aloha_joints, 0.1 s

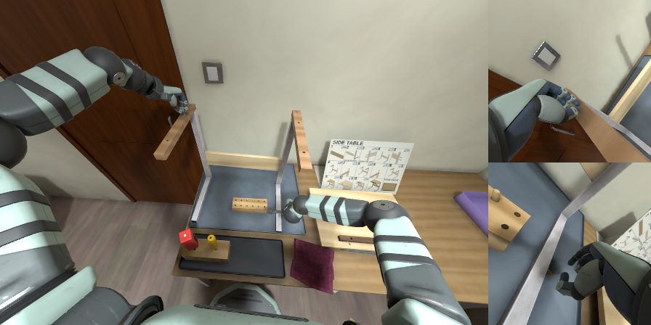R joints 73 27 63 86 41 49 -20, 517 -169 51, 1 0 -100, 95 -31 1, 9, tips 14 24 90, 15 55 91, 5 37 63, -8 34 56. L joints 135 39 47 71 42 -24 -58, 643 283 506, 10 -11 -99, -96 23 -13, 0, tips 13 -35 103, 20 -46 105, 5 -40 103, -8 -36 47. Torso joints 830. Base. Head 6 48. Camera 132 8 822, 67 6 -74, 10 -100 0
[2.361, 0.679, 0.828, 1.243, 0.741, -0.423, -1.008, 0.00, 0.013, -0.035, 0.103, 0.020, -0.046, 0.105, 0.005, -0.040, 0.103, -0.008, -0.036, 0.047, 1.277, 0.475, 1.093, 1.500, 0.722, 0.847, -0.355, 0.11, 0.014, 0.024, 0.090, 0.015, 0.055, 0.091, 0.005, 0.037, 0.063, -0.008, 0.034, 0.056, 0.830, 0.000, 0.000, 0.000, 0.097, 0.835]

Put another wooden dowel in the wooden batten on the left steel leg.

[2.356, 0.681, 0.827, 1.245, 0.737, -0.419, -1.008, 0.00, 0.014, -0.046, 0.099, 0.018, -0.038, 0.102, 0.005, -0.040, 0.103, -0.008, -0.035, 0.048, 1.277, 0.473, 1.093, 1.497, 0.722, 0.845, -0.356, 0.12, 0.014, 0.024, 0.090, 0.015, 0.055, 0.091, 0.006, 0.036, 0.062, -0.008, 0.034, 0.056, 0.830, 0.000, 0.000, 0.000, 0.097, 0.835]
